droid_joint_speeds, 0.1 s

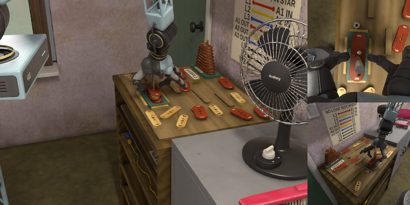R joints -9 48 19 119 57 17 -47, 528 365 61, -10 47 -88, 97 23 1, 46, tips 0 -36 158, 30 124 157, 0 33 160, -30 124 157. Torso joints 645. Camera 443 -1026 642, 6 90 -42, 100 -7 -1

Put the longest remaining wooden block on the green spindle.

[-0.04, -0.09, -0.04, 0.03, -0.03, 0.06, 0.07, 0.69, 0.000, 0.000, 0.000, 0.000, 0.000, 0.000, 0.000, 0.000, 0.000, 0.000, 0.000, 0.000, 0.001]
